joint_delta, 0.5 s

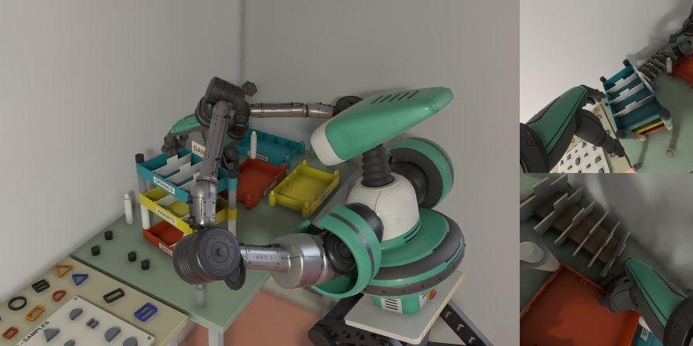R joints 116 27 -102 65 93 -73 29, 668 -142 24, -39 -5 -92, 91 13 -39, 11, tips 15 32 125, 24 58 126, 6 58 126, -10 40 66, -21 39 59. L joints 151 65 -83 112 97 -100 49, 460 236 335, 0 0 -100, -100 0 0, 96, tips 15 12 123, 21 -106 124, 4 -106 125, -13 -107 122, -28 -104 102. Torso joints 114. Base. Camera -305 1003 978, 51 -67 -53, -78 -62 3

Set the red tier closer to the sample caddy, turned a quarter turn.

R514501510499504480495489t502518494i498492496m500493496r500500496l501501496 L500501500501500500500500
